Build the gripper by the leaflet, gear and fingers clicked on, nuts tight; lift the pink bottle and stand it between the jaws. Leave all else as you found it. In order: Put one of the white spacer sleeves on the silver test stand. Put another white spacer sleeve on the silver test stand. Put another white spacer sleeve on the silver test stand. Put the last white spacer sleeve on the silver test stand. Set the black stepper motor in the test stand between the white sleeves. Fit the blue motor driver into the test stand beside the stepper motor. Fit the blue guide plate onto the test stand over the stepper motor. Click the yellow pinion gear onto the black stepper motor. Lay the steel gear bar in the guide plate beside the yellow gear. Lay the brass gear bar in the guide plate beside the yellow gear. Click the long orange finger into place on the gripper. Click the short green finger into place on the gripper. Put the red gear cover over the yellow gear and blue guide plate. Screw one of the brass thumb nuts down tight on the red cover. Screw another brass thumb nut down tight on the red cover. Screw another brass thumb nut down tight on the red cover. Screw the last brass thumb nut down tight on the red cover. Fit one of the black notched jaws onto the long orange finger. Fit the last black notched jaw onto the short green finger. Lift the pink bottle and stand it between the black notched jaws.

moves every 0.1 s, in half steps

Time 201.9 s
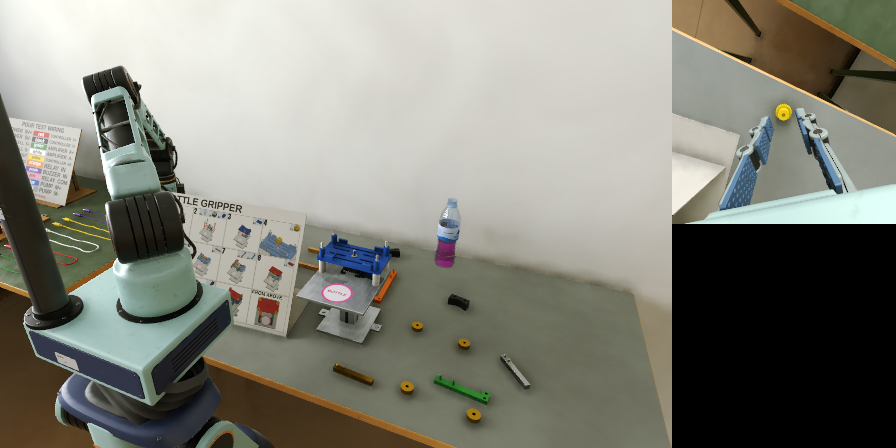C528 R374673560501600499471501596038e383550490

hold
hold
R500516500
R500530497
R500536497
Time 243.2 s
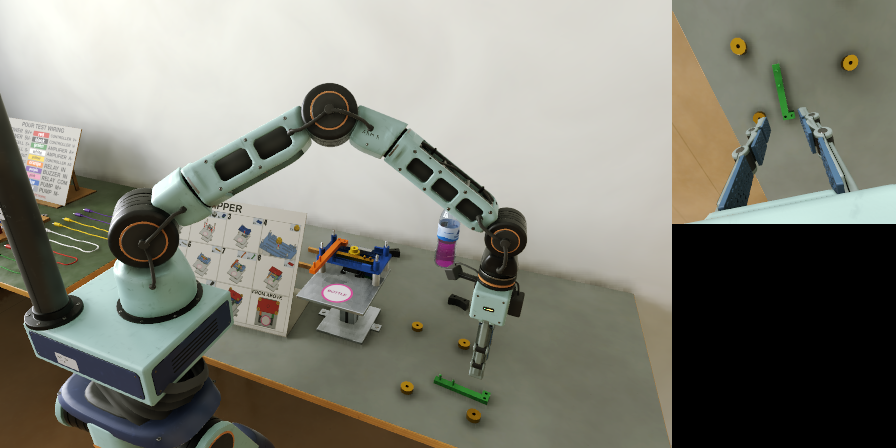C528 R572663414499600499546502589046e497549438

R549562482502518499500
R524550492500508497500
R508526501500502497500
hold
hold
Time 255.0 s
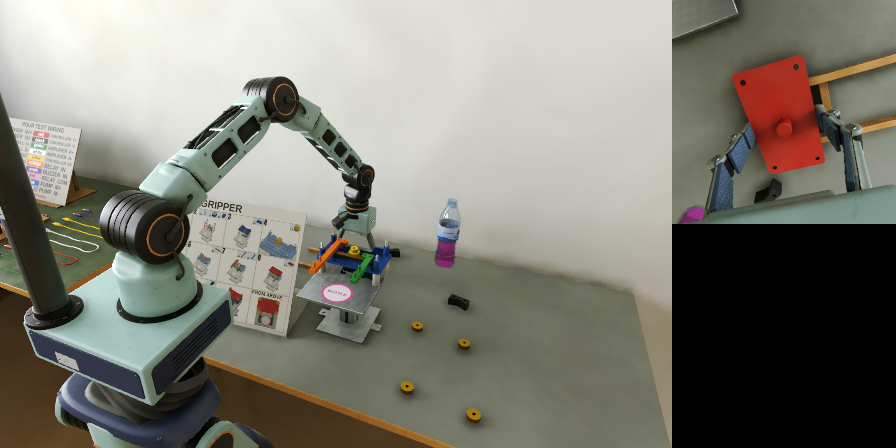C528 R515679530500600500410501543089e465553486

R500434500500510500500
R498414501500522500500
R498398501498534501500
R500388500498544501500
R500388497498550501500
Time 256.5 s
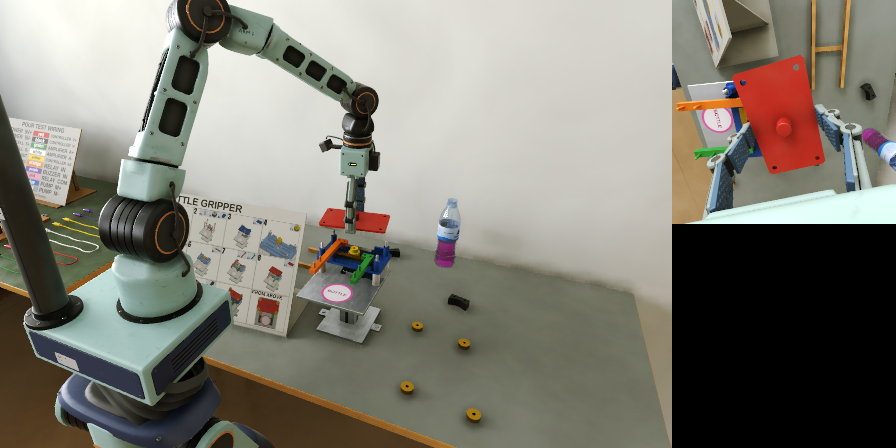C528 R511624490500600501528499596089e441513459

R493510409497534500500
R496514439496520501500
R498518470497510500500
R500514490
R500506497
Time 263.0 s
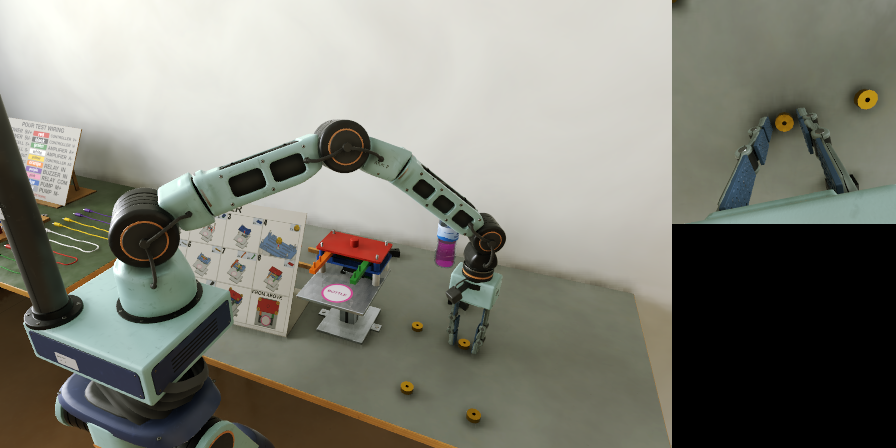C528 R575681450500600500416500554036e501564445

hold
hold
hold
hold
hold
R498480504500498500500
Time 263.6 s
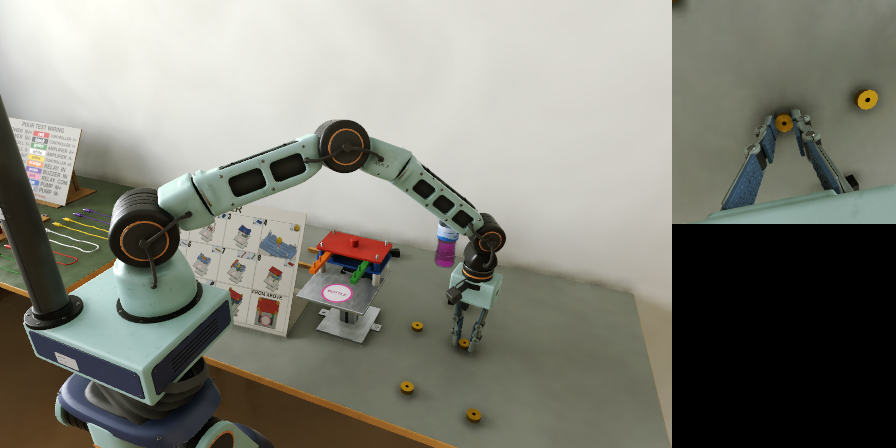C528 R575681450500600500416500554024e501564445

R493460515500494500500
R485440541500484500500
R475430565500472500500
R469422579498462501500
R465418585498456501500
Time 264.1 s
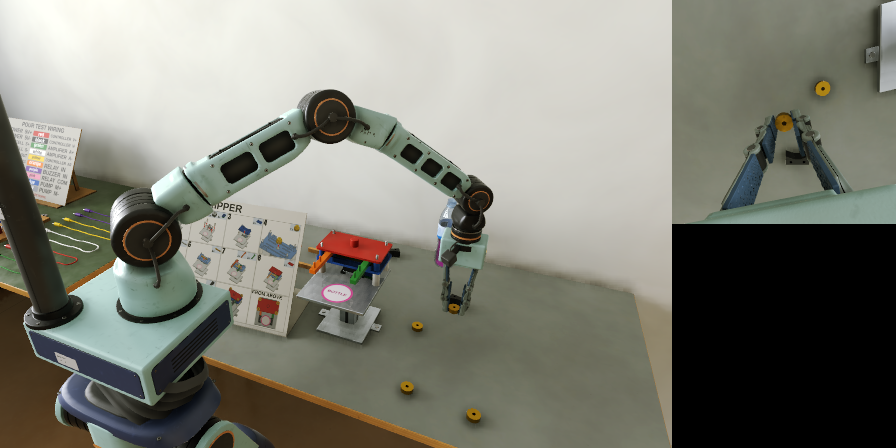C528 R570665463500600500407500537024e494552449

R464418587500452500500
R464418587501448502500
R460418585500444503500
R455418582498442501500
R442420574500442500500
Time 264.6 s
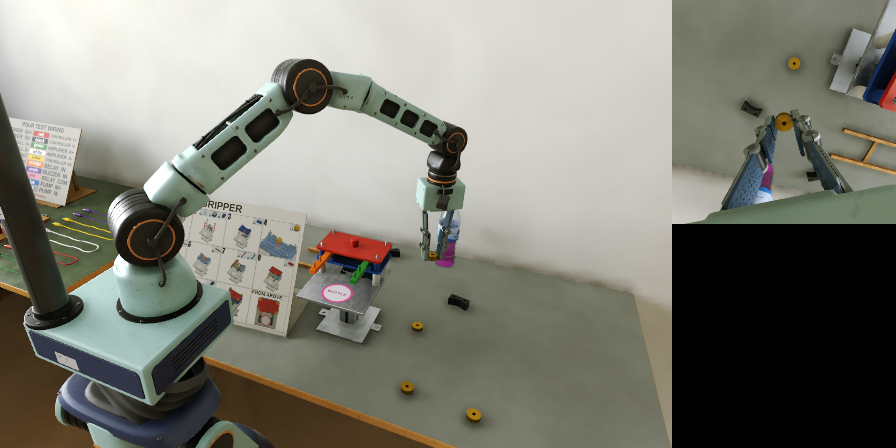C528 R558641488500600499402500482024e484540455

R429422566501440502500
R416430551501442502500
R401438537498442501500e431434493
R387450517498442501500e424430483
R381460502500446503500
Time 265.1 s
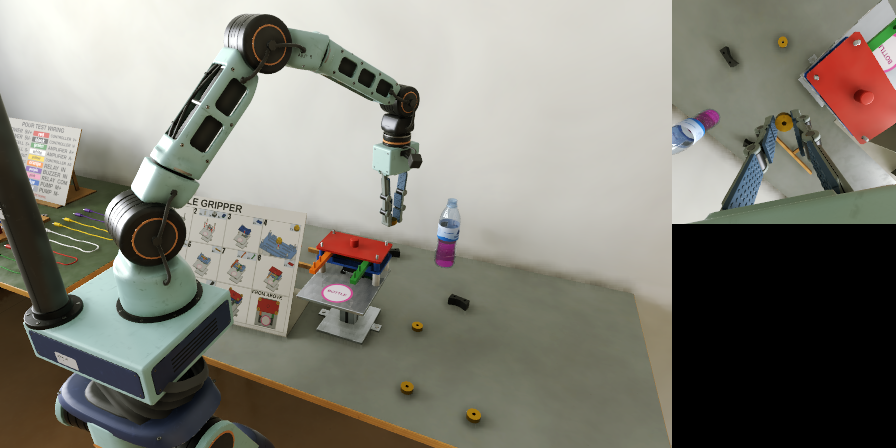C528 R532624498501600499426500433024e466522453

R380472488500450503500
R378478482498452501500
R384486480498460501500
R396496482500468503500
R429514487500478503500
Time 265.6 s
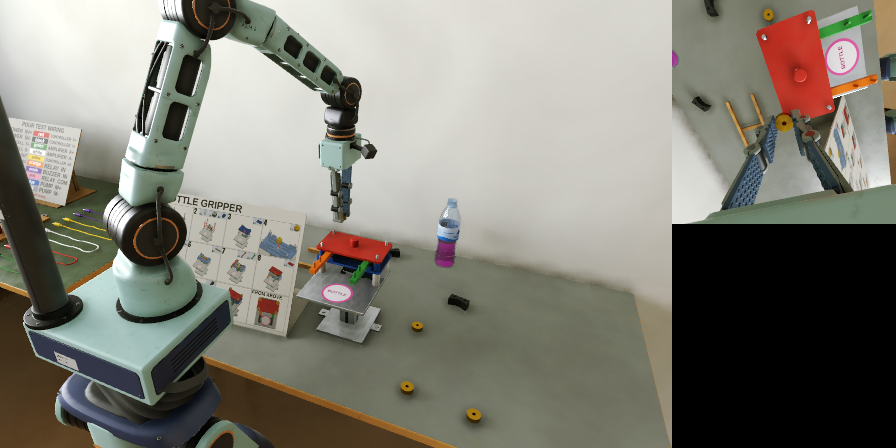C528 R501620494502600499456500410024e446508441

R464526494500490503500
R487522499500496503500
hold
hold
hold
hold
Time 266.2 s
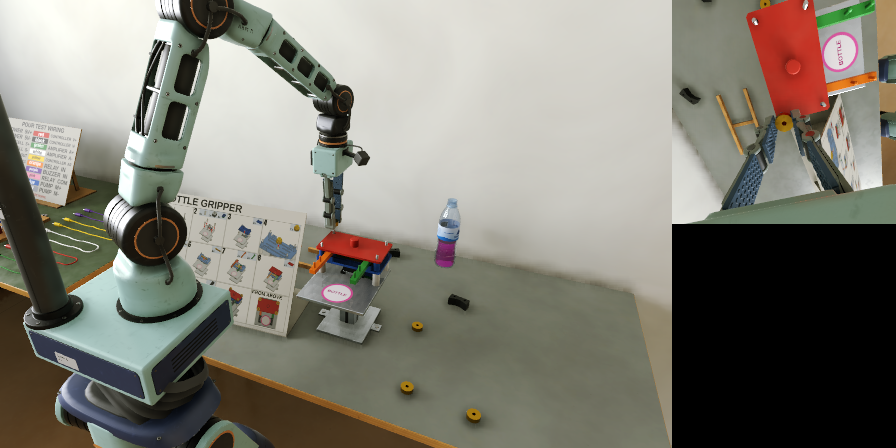C528 R499624494501600499459500409024e445507441

R503504500
R503508500
R503510500
R502510499
R500510500
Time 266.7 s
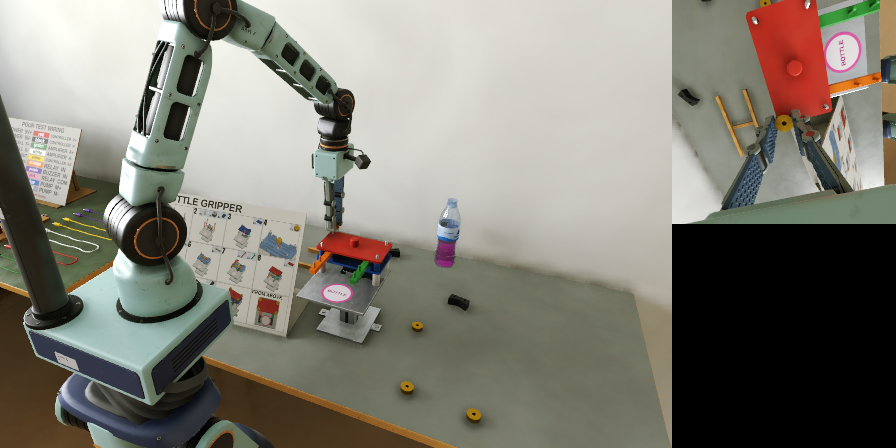C528 R499626494501600499459500409024e446508442

R500510500
R500510500
R500510500
R500506500
hold
hold
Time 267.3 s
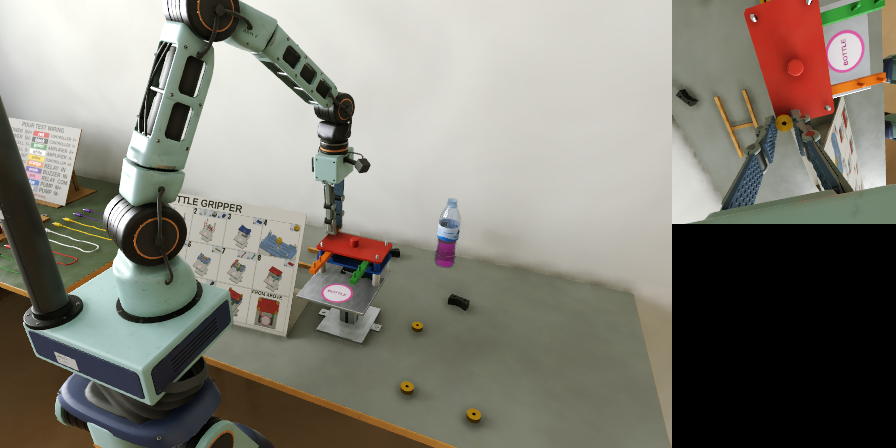C528 R499628494501600499459500409024e447508443

R500504500500534500500
R500504500500570500500
R500504500500596500500
R500504500500610500500
R500504500500618500500
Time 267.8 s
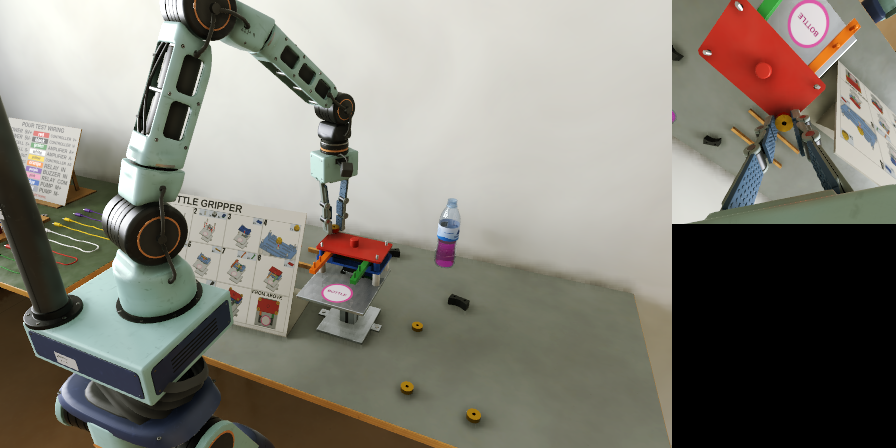C528 R499628494500600499412500452024e446508445

R500504500500618500500
R501504502500618500500
R503504500500618500500
R503504500500620500500
R503504500499618498500
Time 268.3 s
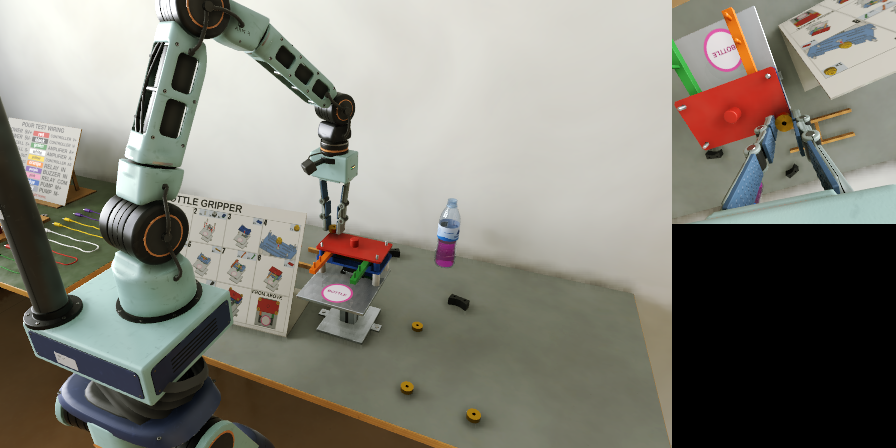C528 R499628494500600500417500556024e442509448

R503504500499618498500
R503504500500618500500
R503504500500618500500
R504504499499620498500
R504504499499620498500
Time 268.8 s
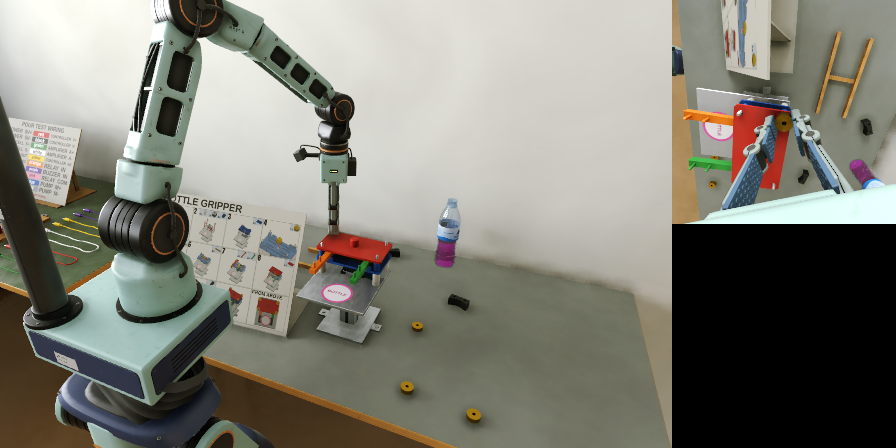C528 R499628494500600500511500599024e439509452

R504504499500620500500
R504504499500618500500
R503504498497618500500
R503504498497620500500e478512531
R503504498498618501500
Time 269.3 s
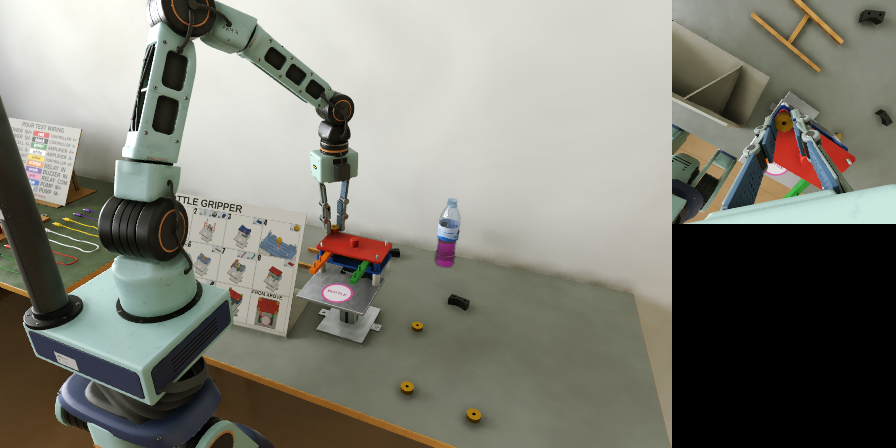C528 R499628494500600500589500545024e434511457

R503504498497616500500
R503506498497616500500
R503504498499604498500
R503504498499586498500
R502504499500550500500
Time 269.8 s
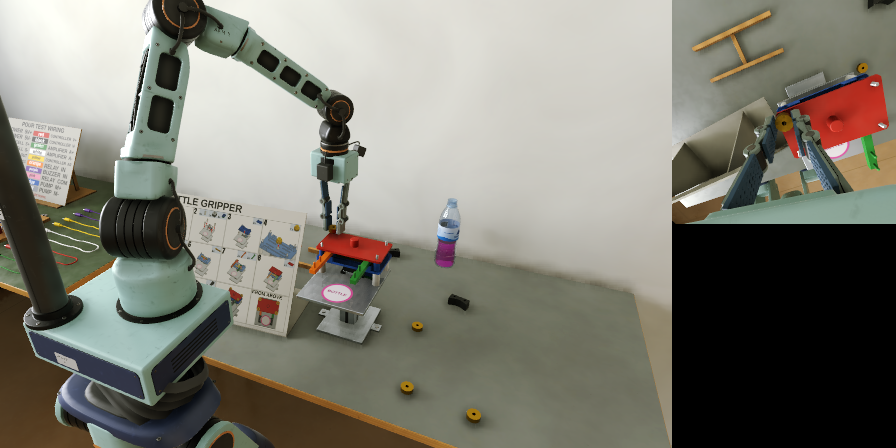C528 R499628494500600500582500442024e429513463

R502504499500518500500
hold
hold
R500500500
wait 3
R502502499500468500511
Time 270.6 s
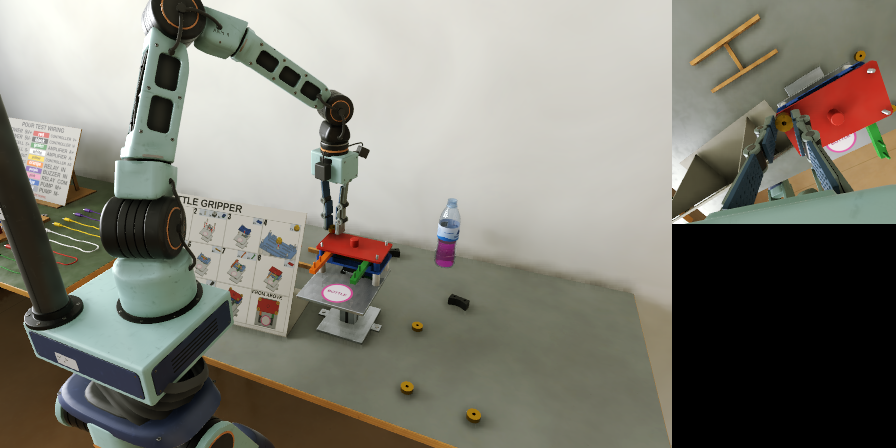C528 R499628494500600500577500436024e429514464

R502504499500432500500
R502504499500406500500
R500500500500394500500
R500500500500388500500
R500500500500386500500
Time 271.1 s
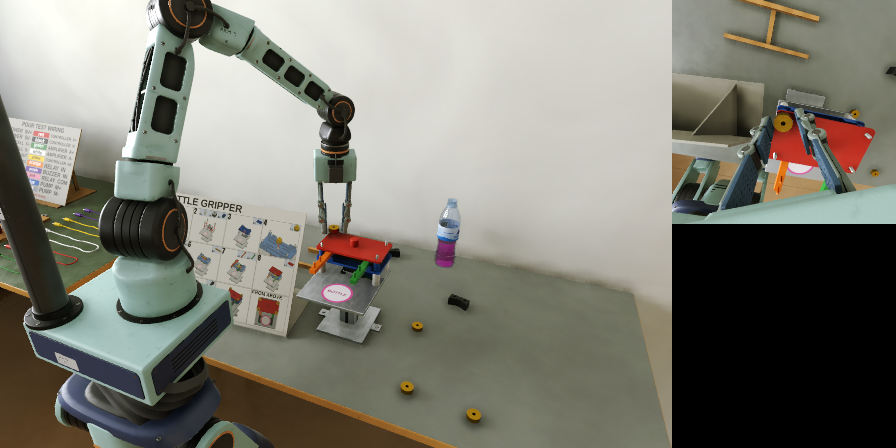C528 R499628494500600500600500506035e434511459

R500500500500388500500
R500498500500388500500
R500498500500386500500
R500500500500386500500
R500500500501386502500
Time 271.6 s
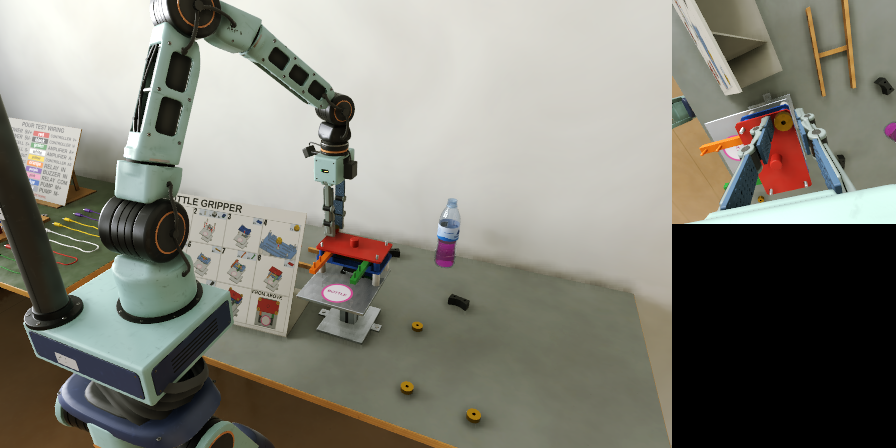C528 R499628494501600499534501594035e438510453

R500500500501386502500
R500500500500386500500
R500500500500386500500
R500500500500386500500
R500500500500388500500
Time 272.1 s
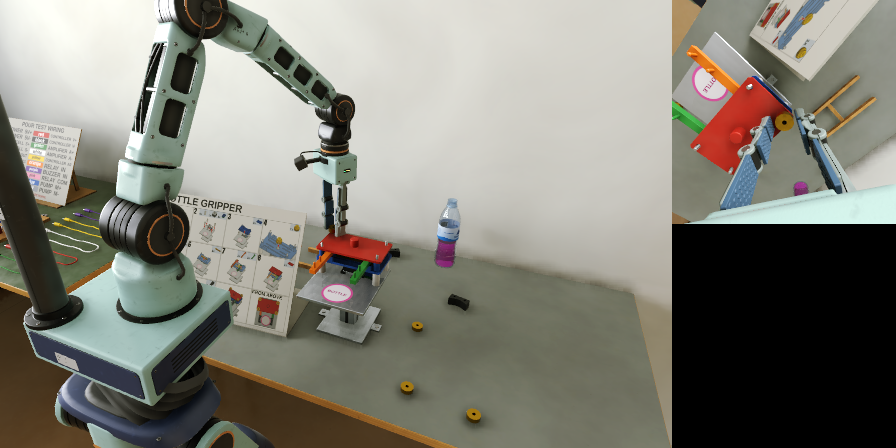C528 R499628494501600499434501575035e442509449

R499500498501388502500
R499500498501388502500
R500500500500386500500
R500500500500386500500
R500500500500386500500
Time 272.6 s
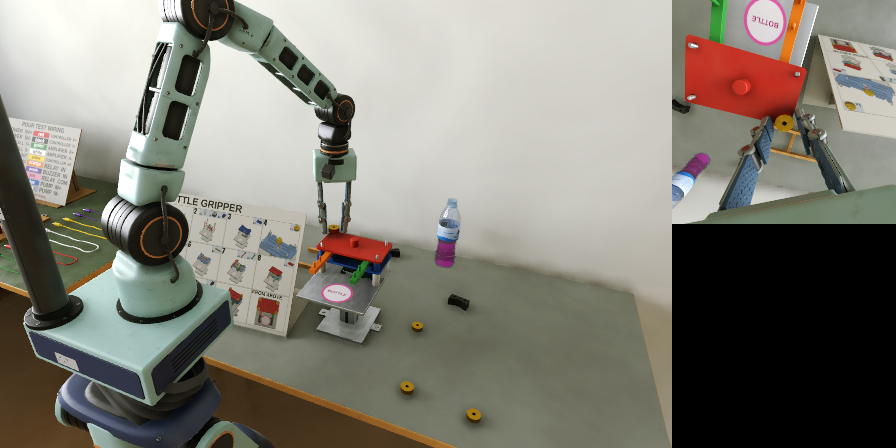C528 R499628494500600500401500489035e445509445

R500500500500386500500
R500500500500386500500
R500500500500388500500
R500500500500388500500
R500500500500388500500
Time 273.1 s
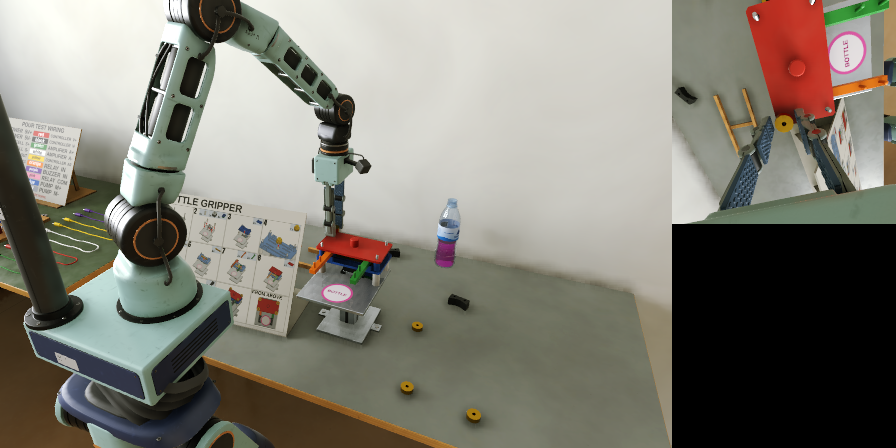C528 R499628494501600499471500404035e448509442

R500500500500400500500
R500500500501424502480
R500500500501486502500
R500500500500548500500
R500500500499590498500
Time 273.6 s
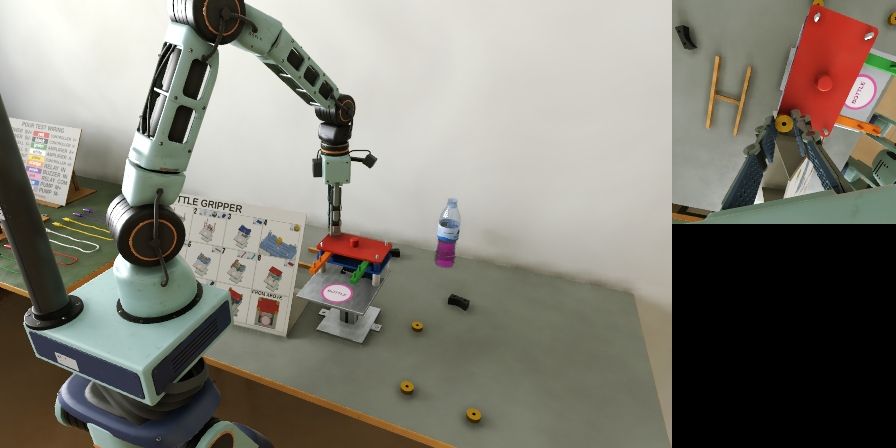C528 R499628494500600500514500401025e449509441

R500500500500608500500
R500500500500614500500
R500500500500614500500
R500500500500614500500
R500500500500612500500
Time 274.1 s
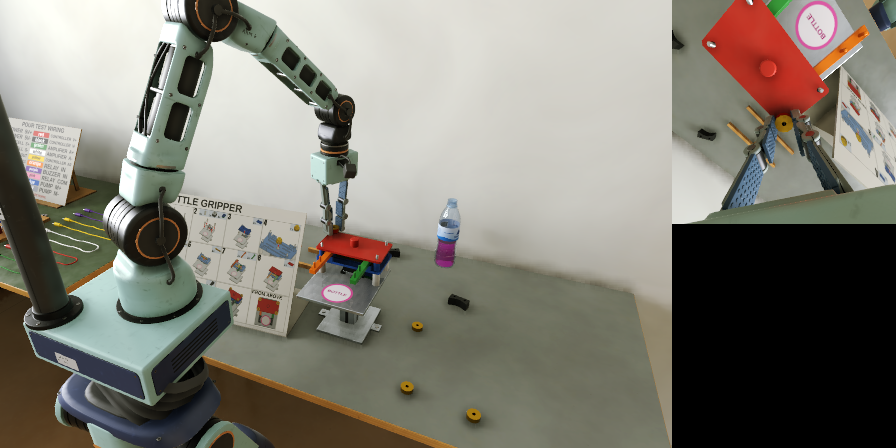C528 R499628494500600500417500444024e446509444

R500500500500612500500
R501500502498614501500
R503500500498614501500
R503500500500614500500
R503500500500614500500
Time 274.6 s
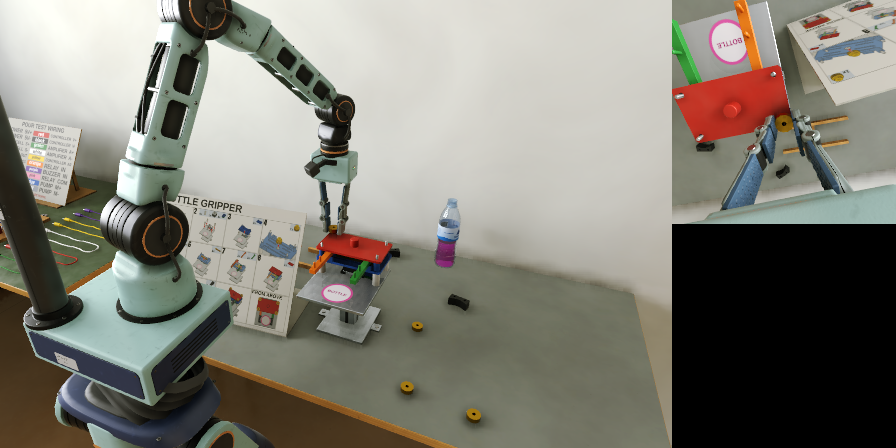C528 R499628494500600500411500545024e443509447

R503500500500614500500
R503500500499614498500
R503500500499612498500e482504520
R503500500500612500500
R503502500500614500500
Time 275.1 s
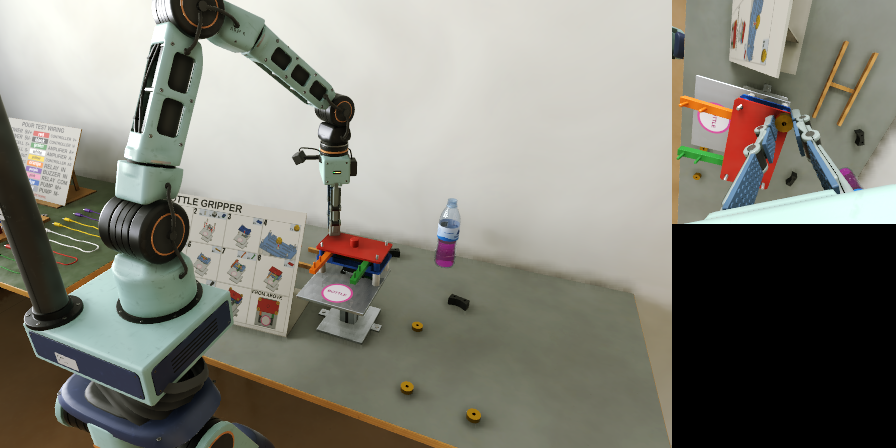C528 R499628494500600500496500600024e439509451

R504502499499614498500
R504502499499614498500
R503502498500614500500
R503502498500614500500
R503502498497614500500
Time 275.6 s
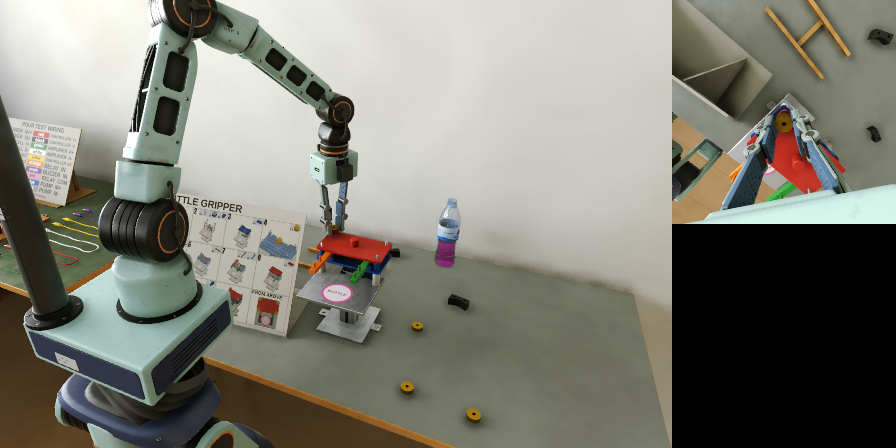C528 R499628494500600500586500551024e435511456

R503502498497614500500
R503502498498614501500
R503502498498610501500
R502502499497600500500
R502502499499582498500
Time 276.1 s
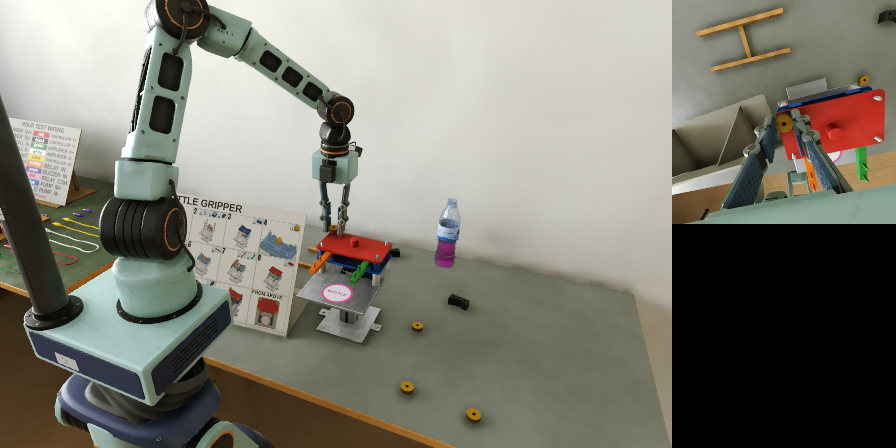C528 R499629494500600500592500461024e431513462

R502502499499548498500
hold
hold
hold
R502502499500466500511
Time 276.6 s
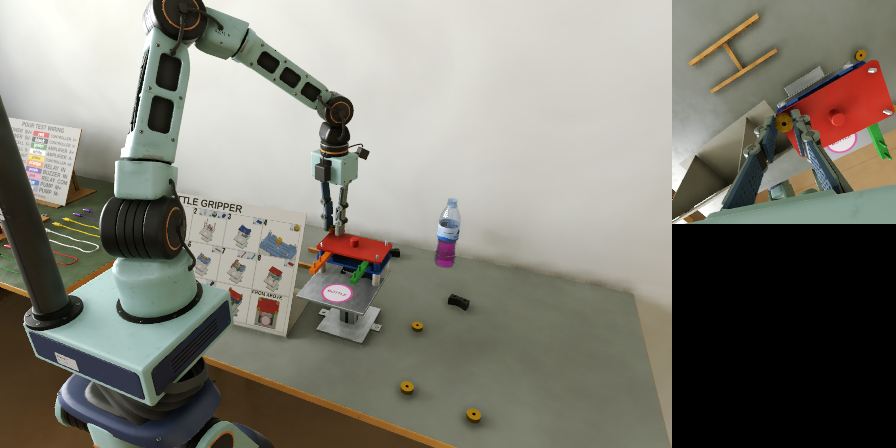C528 R499629494500600500577500436024e430514464

R502502499500432500500
R502500499500406500500
R500498500500394500500
R500500500500386500500
R500500500500386500500
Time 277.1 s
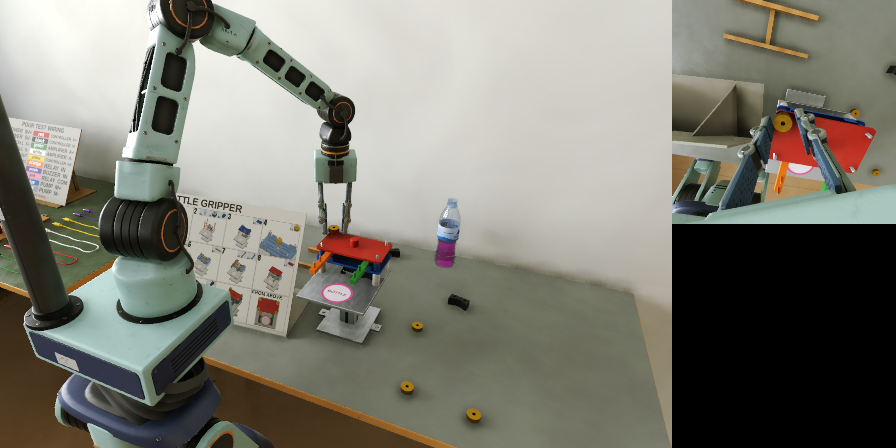C528 R499629494500600500599500516035e434511458

R500500500500386500500
R498498501500386500500
R500500500500386500500
R500500500501388502500
R500500500501386502500
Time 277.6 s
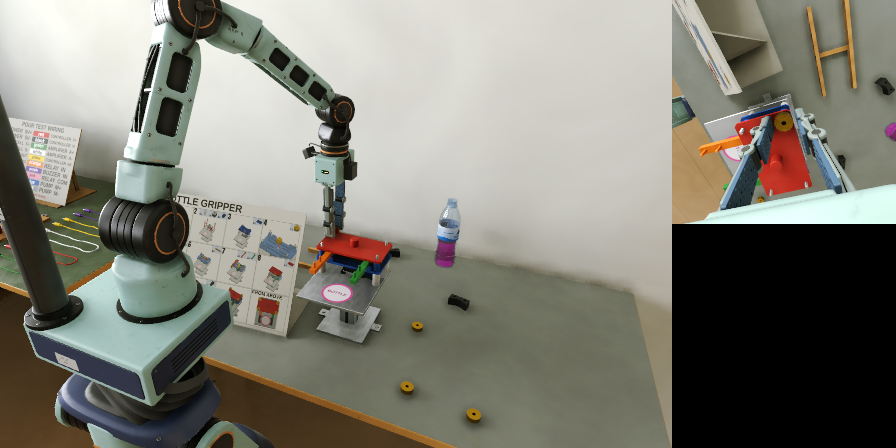C528 R499629494500600499534501594035e439510453

R500498500500386500500
R500500500500386500500
R500500500500388500500
R500500500501386502500
R499500498501386502500
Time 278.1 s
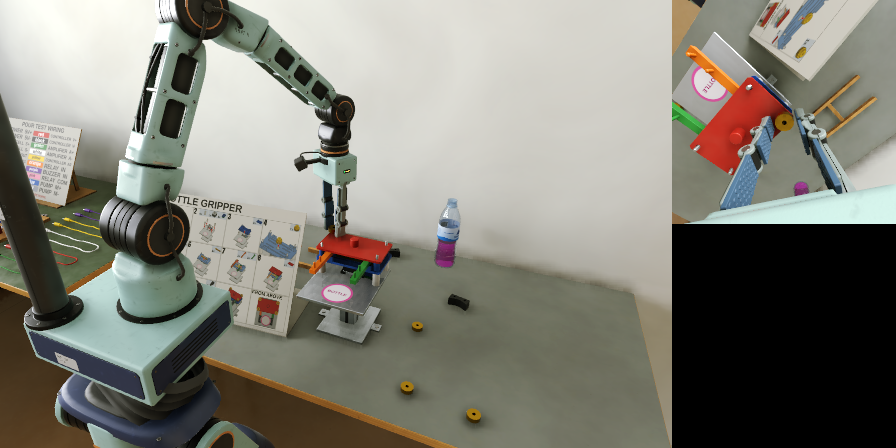C528 R499629494500600499434501575035e442509449

R500500500500386500500
R500500500500386500500
R500500500500386500500
R500500500500388500500
R500500500500388500500
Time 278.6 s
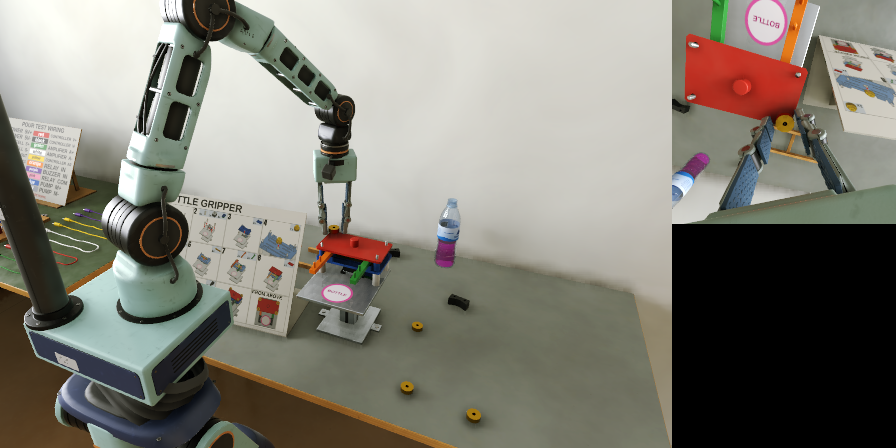C528 R499629494501600499401501488035e445509445

R500500500500386500500
R500500500500386500500
R500500500500388500500
R500500500501386502500
R500500500501390502500
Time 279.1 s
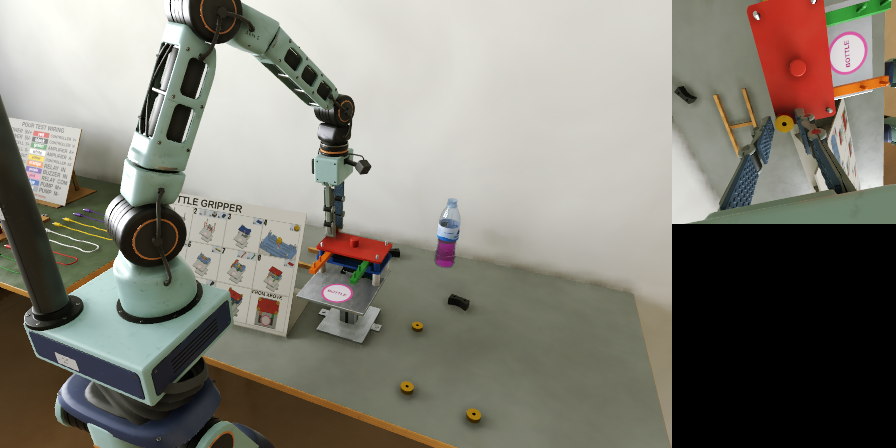C528 R499629494501600500462500407035e449509442

R500500500500402500500
R500500500500424500480
R500500500500486500500
R500500500500550500500
R498500501500590500500
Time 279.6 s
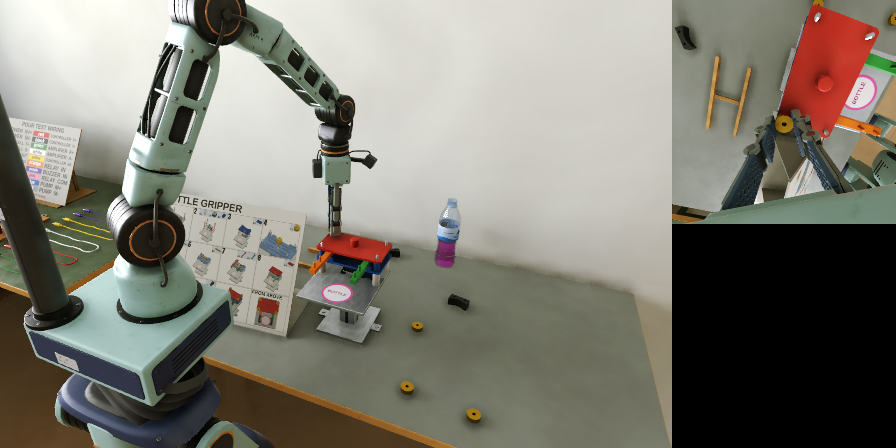C528 R499629494500600500507499400024e450509441

R499500498500606500500
R500500500500612500500
R500500500500614500500
R500500500500614500500
R500500500500614500500
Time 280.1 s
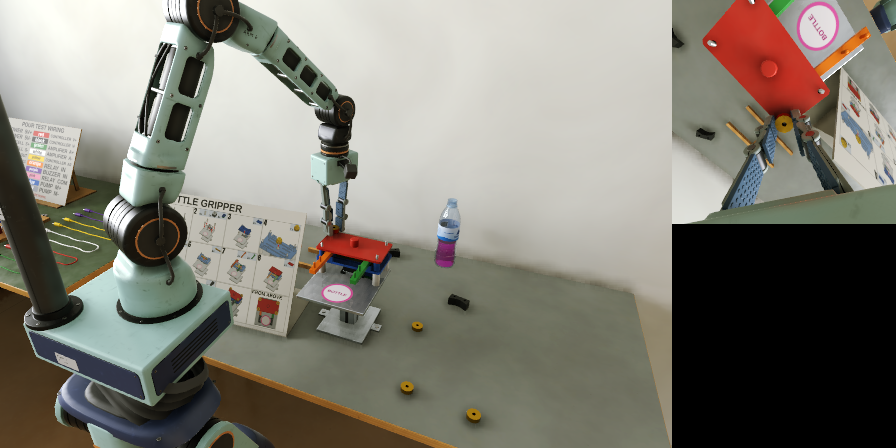C528 R499629494500600500424500435024e447509444

R500500500500616500500
R501500502500612500500
R501500502500612500500
R501500502500614500500e485502521
R503500500498614501500
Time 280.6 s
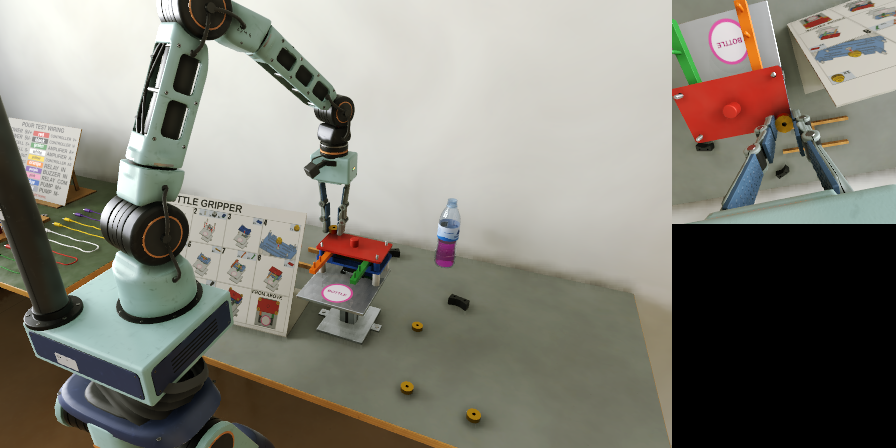C528 R499629494500600500407500536024e443509447

R503500500498612501500
R503500500500614500500
R503500500499614498500
R503500500499614498500
R504500499499616498500
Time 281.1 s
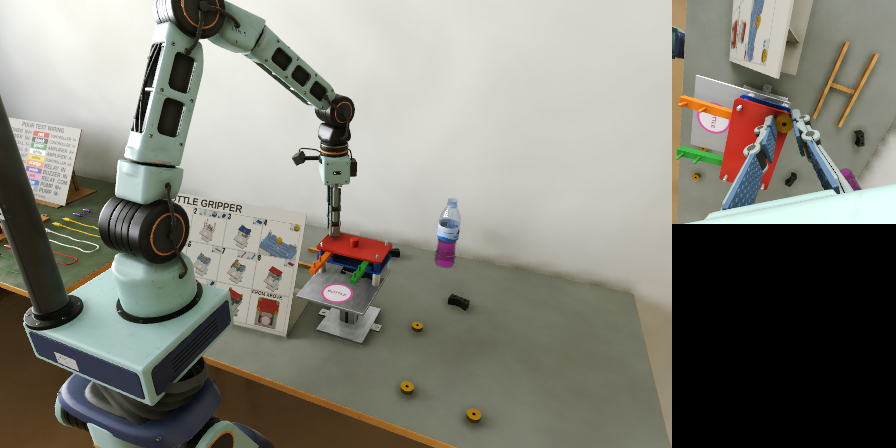C528 R499629494500600500485500599024e440509451

R504500499499616498500
R504500499499612498500
R504500499499612498500
R503502498499614498500
R503502498497616500500
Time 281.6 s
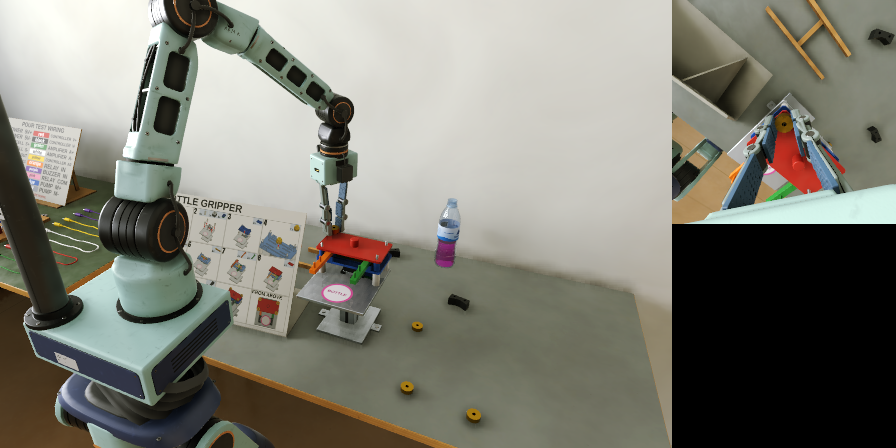C528 R499629494500600500586500551024e436511456

R503502498498614501500
R503502498498614501500
R503502498497610500500
R503502498497600500500
R502502496499582498500
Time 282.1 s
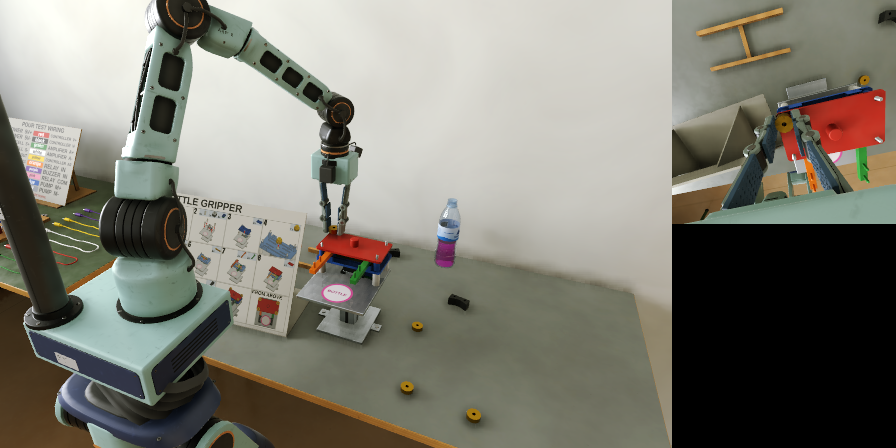C528 R499629494500600500592500461024e431513462

R500502497499548498500
hold
hold
hold
R500502497500468500511
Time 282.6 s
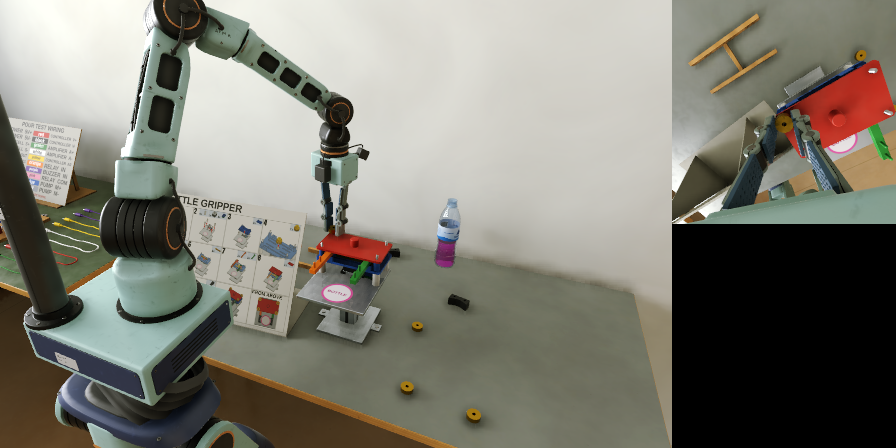C528 R499629494501600500577500436024e430514464

R500502497500432500500
R502500499500406500500
R501498502499392498500
R500498500499386498500
R500500500500386500500
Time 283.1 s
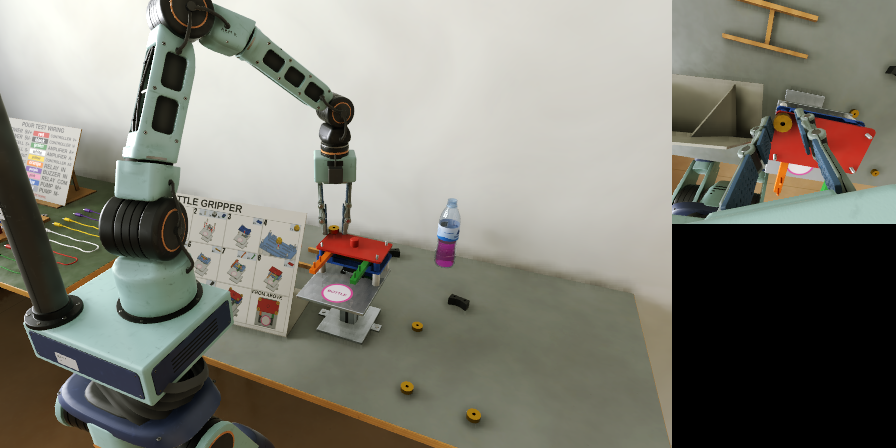C528 R499629494501600499599499516035e434511458

R500500500501386502500
R500500500501386502500
R500500500500388500500
R500500500500388500500
R498498501500386500500
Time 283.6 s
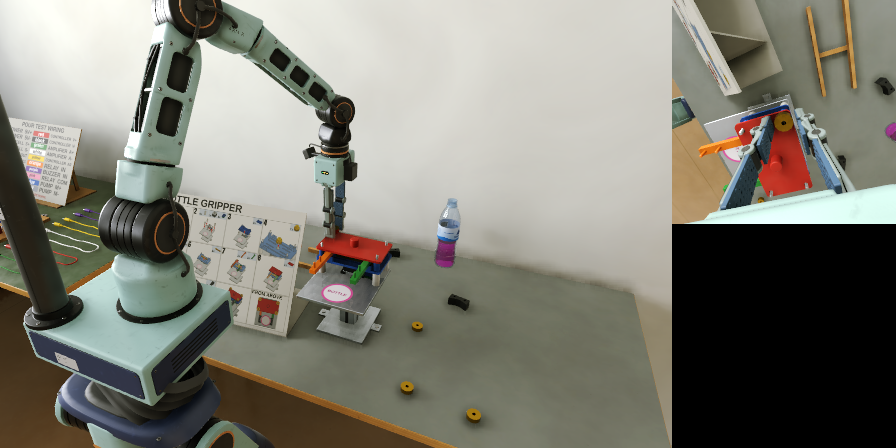C528 R499629494500600499534500594035e439510453

R500498500500386500500
R500500500500388500500
R500502500500386500500
R500500500501386502500
R500500500501386502500
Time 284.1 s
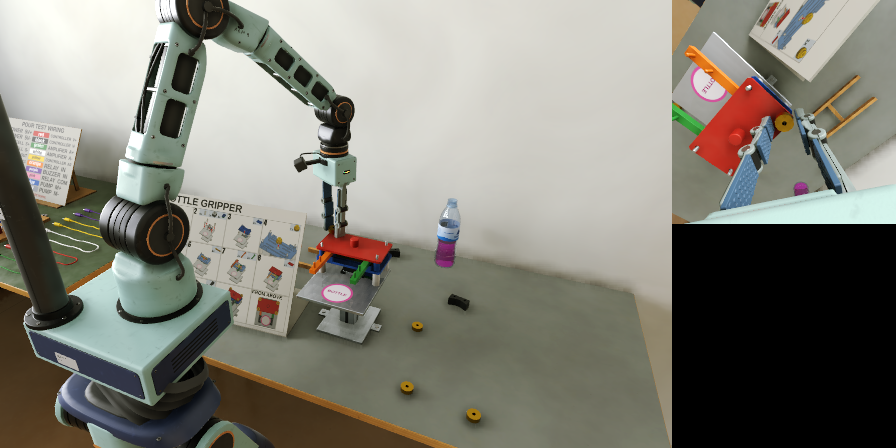C528 R499629494501600500442501582035e442509449

R500500500500386500500
R500500500500386500500
R500500500500386500500
R500500500500386500500
R500500500500386500500
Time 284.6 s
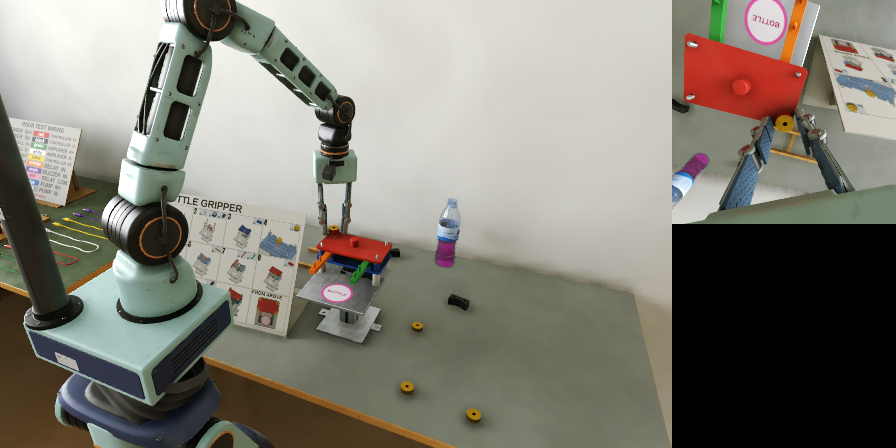C528 R499629494500600500403500478035e446509445

R500500500500388500500
R500500500500386500500
R500500500500386500500
R500500500500386500500
R500500500500388500500
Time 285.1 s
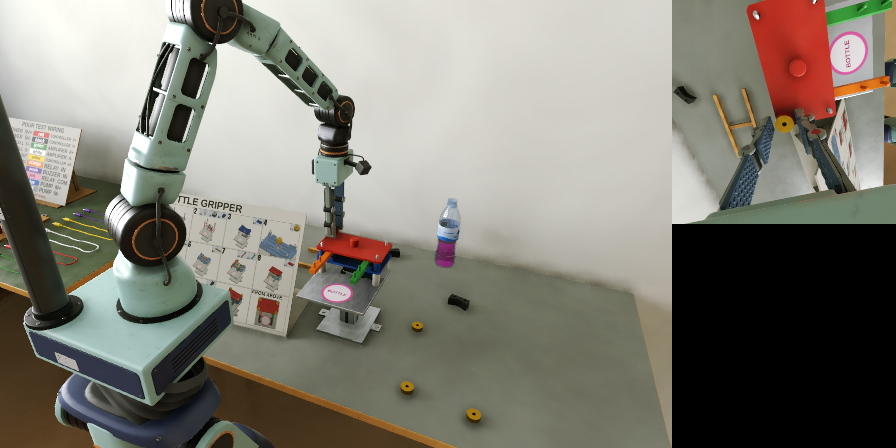C528 R499629494501600499472500404035e449509442

R499500498501402502500
R499500498501424502480
R500500500500486500500
R500500500500548500500
R500500500500590500500
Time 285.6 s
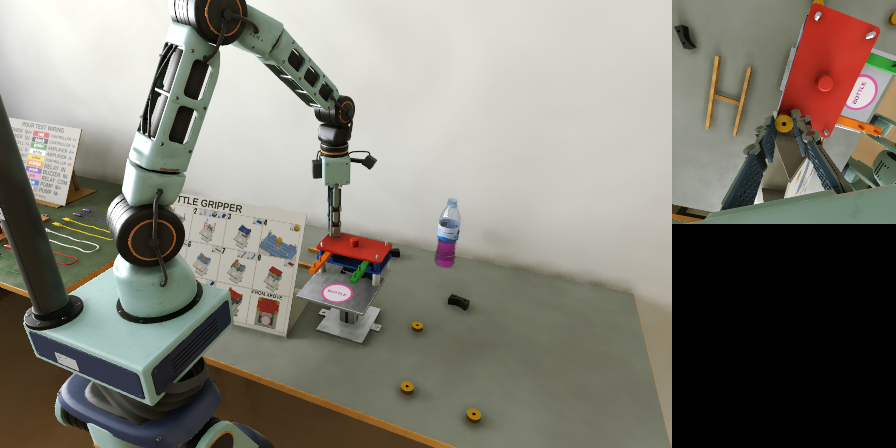C528 R499629494500600500507500400024e450509440

R502500499500608500500
R500500500499612498500
R500500500500614500500
R502500499500614500500
R502500499500612500500
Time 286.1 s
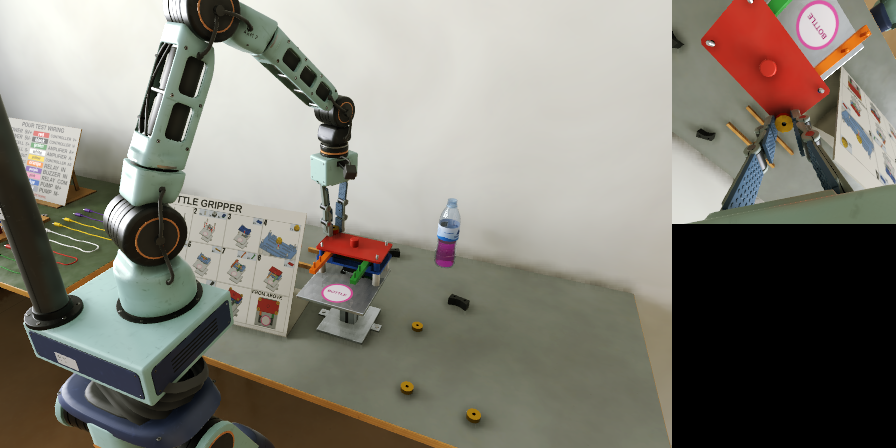C528 R499629494500600500417500444024e447509444

R502500499500614500500
R502500499500614500500
R503500500498614501500e485502521
R503500500498614501500
R503500500500616500500
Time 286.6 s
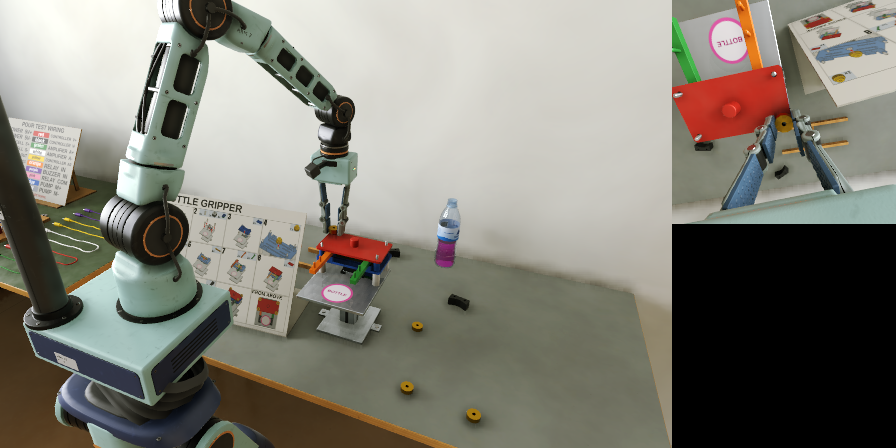C528 R499629494500600500410500544024e443509448

R503500500500616500500
R503500500499614498500
R503500500499612498500
R503500500500612500500
R503500500500614500500
